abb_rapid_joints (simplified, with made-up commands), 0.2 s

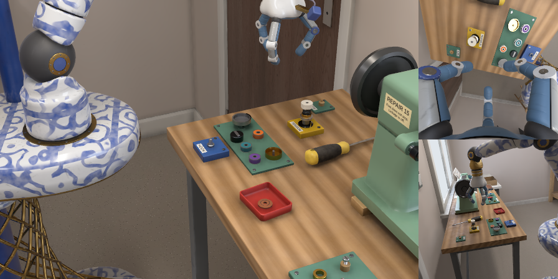R joints -35 31 -53 85 26 76 158, 544 -12 189, 1 0 -100, -100 -3 -1, 60, tips 0 -38 139, 33 19 139, -33 19 139. Torso joints 499. Base. Camera 306 -1210 738, 6 85 -53, 100 -8 -3
MoveAbsJ [-34.6,31.4,-53.3,85.2,25.9,76.0,157.5], v10, fine, tool0;
g_MoveTo 60.1;
Set_thumb [0.0,-38.2,139.2];
Set_index [33.3,18.8,139.1];
Set_middle [-32.8,18.6,139.4];
Set_torso [499.5];
Set_base [0.0,0.0,0.0];

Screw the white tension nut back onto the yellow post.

Stop;
